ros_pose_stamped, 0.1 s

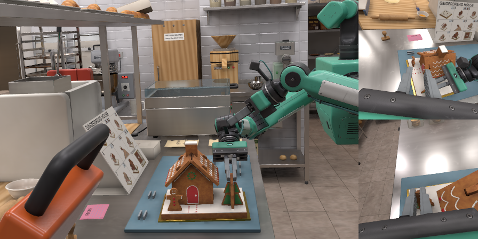R 500 411 130, -4 79 -61, 100 5 0, 8. L 486 506 327, 77 -27 -58, -33 -94 0, 24. Base. Camera 493 1798 582, 11 -98 -19, -99 -11 -5
right_pose: {position: {x: 0.4998, y: 0.4114, z: 0.1299}, orientation: {x: -0.621, y: -0.649, z: -0.304, w: 0.318}}
right_gripper: {position: 0.0079}
left_pose: {position: {x: 0.4859, y: 0.5064, z: 0.3269}, orientation: {x: 0.875, y: -0.151, z: 0.453, w: 0.076}}
left_gripper: {position: 0.0244}
base: {forward: 0.0000, left: 0.0000, turn_left: 0.000}

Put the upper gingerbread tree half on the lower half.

right_pose: {position: {x: 0.5001, y: 0.4121, z: 0.1287}, orientation: {x: -0.621, y: -0.651, z: -0.302, w: 0.315}}
right_gripper: {position: 0.0239}
left_pose: {position: {x: 0.4862, y: 0.5064, z: 0.3268}, orientation: {x: 0.875, y: -0.151, z: 0.453, w: 0.076}}
